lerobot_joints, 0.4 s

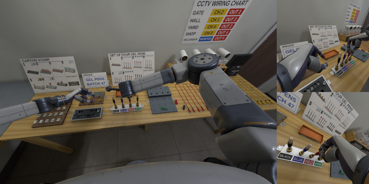R joints 90 14 -110 102 49 -80 110, 539 5 137, 0 1 -100, 98 -20 0, 3, tips 14 37 124, 23 56 126, 6 55 125, -11 43 56, -22 42 50. L joints 94 71 -127 100 21 23 99, 533 249 174, 3 -73 -68, -92 24 -30, 10, tips 15 -29 124, 15 -64 125, 7 -44 74, -10 -40 66, -21 -39 60. Torso joints 725. Base. Head -7 49. Camera 127 -9 654, 66 -8 -75, -12 -99 0
{"right_j1.pos": 90.2, "right_j2.pos": 14.4, "right_j3.pos": -110.0, "right_j4.pos": 101.9, "right_j5.pos": 48.7, "right_j6.pos": -79.8, "right_j7.pos": 109.8, "right_grip.pos": 3, "right_thumb_x.pos": 14.4, "right_thumb_y.pos": 37.3, "right_thumb_z.pos": 124.3, "right_index_x.pos": 23.5, "right_index_y.pos": 55.9, "right_index_z.pos": 125.5, "right_middle_x.pos": 5.7, "right_middle_y.pos": 54.7, "right_middle_z.pos": 125.2, "right_ring_x.pos": -10.5, "right_ring_y.pos": 42.6, "right_ring_z.pos": 55.5, "right_little_x.pos": -22.1, "right_little_y.pos": 42.1, "right_little_z.pos": 50.5, "left_j1.pos": 94.2, "left_j2.pos": 71.1, "left_j3.pos": -127.5, "left_j4.pos": 99.8, "left_j5.pos": 21.3, "left_j6.pos": 22.8, "left_j7.pos": 99.4, "left_grip.pos": 10, "left_thumb_x.pos": 15.2, "left_thumb_y.pos": -29.0, "left_thumb_z.pos": 124.0, "left_index_x.pos": 15.4, "left_index_y.pos": -64.3, "left_index_z.pos": 124.9, "left_middle_x.pos": 6.5, "left_middle_y.pos": -43.7, "left_middle_z.pos": 74.1, "left_ring_x.pos": -9.9, "left_ring_y.pos": -40.1, "left_ring_z.pos": 66.0, "left_little_x.pos": -21.0, "left_little_y.pos": -39.0, "left_little_z.pos": 59.5, "t1.pos": 725.4, "forward.pos": 0.0, "left.pos": 0.0, "turn_left.pos": 0.0, "pan.pos": -6.9, "tilt.pos": 48.7}

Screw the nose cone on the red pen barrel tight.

{"right_j1.pos": 83.5, "right_j2.pos": 2.7, "right_j3.pos": -102.3, "right_j4.pos": 83.8, "right_j5.pos": 60.5, "right_j6.pos": -105.0, "right_j7.pos": 138.3, "right_grip.pos": 0, "right_thumb_x.pos": 16.4, "right_thumb_y.pos": 48.2, "right_thumb_z.pos": 120.4, "right_index_x.pos": 22.6, "right_index_y.pos": 50.0, "right_index_z.pos": 123.5, "right_middle_x.pos": 5.7, "right_middle_y.pos": 50.6, "right_middle_z.pos": 123.5, "right_ring_x.pos": -10.7, "right_ring_y.pos": 42.8, "right_ring_z.pos": 55.3, "right_little_x.pos": -21.7, "right_little_y.pos": 42.1, "right_little_z.pos": 50.4, "left_j1.pos": 93.1, "left_j2.pos": 70.8, "left_j3.pos": -126.8, "left_j4.pos": 99.6, "left_j5.pos": 22.0, "left_j6.pos": 22.8, "left_j7.pos": 98.4, "left_grip.pos": 11, "left_thumb_x.pos": 15.2, "left_thumb_y.pos": -28.5, "left_thumb_z.pos": 124.0, "left_index_x.pos": 15.3, "left_index_y.pos": -64.4, "left_index_z.pos": 124.8, "left_middle_x.pos": 6.4, "left_middle_y.pos": -43.6, "left_middle_z.pos": 73.4, "left_ring_x.pos": -9.9, "left_ring_y.pos": -40.0, "left_ring_z.pos": 66.0, "left_little_x.pos": -20.7, "left_little_y.pos": -39.0, "left_little_z.pos": 59.6, "t1.pos": 730.0, "forward.pos": 0.0, "left.pos": -0.1, "turn_left.pos": 0.0, "pan.pos": -6.8, "tilt.pos": 48.7}
